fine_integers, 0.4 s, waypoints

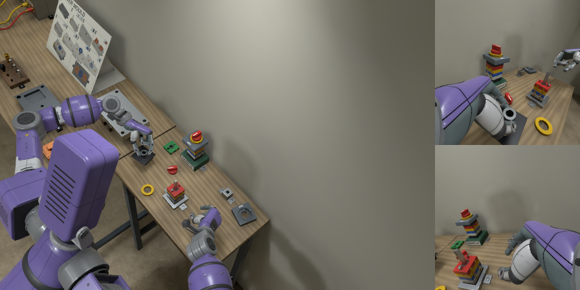R 485 -94 122, 5 72 -69, 100 -6 1, 15, tips 15 26 124, 16 69 126, 6 43 74, -10 40 66. L 497 246 85, -34 -58 -74, -86 50 -1, 11, tips 15 -29 124, 16 -64 125, 7 -45 63, -10 -43 56. Base. Camera 52 -519 1310, 45 40 -80, 75 -66 9
48532,-9433,12189,-18066,-17077,-7775,1473,1492,2612,12406,1563,6855,12593,612,4314,7415,-989,4045,6606,49692,24555,8456,12235,-21358,4796,1070,1513,-2873,12366,1583,-6421,12491,659,-4465,6311,-1012,-4257,5579,0,0,0

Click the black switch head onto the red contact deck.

48491,-9450,12199,-18068,-17081,-7778,1456,1478,2624,12405,1554,6832,12588,629,4327,7404,-988,4045,6616,49606,18656,16074,16596,-18937,6360,0,1717,-4716,11769,1835,-4671,11865,660,-4471,6308,-1010,-4260,5570,-18,13,-1
